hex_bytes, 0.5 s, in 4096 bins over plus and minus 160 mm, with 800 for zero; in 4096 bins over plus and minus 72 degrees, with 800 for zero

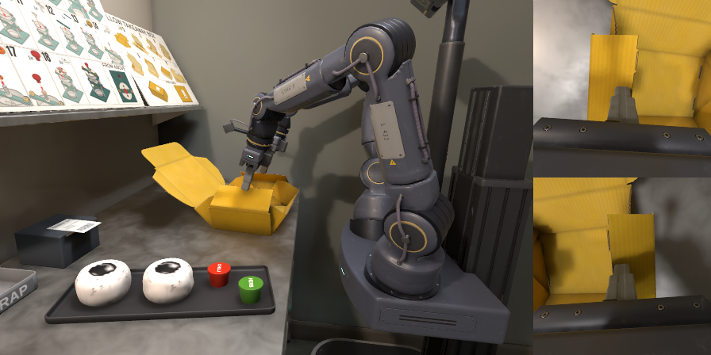R -2 232 1059, -31 95 -5, 22 12 97, 0. L -51 233 849, -26 95 18, 22 -12 97, 0. Base. Camera 365, 1 24 97, 100 -3 0

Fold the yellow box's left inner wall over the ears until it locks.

8058048028087EF80AFF38018268077FC8007FCFFF800800800
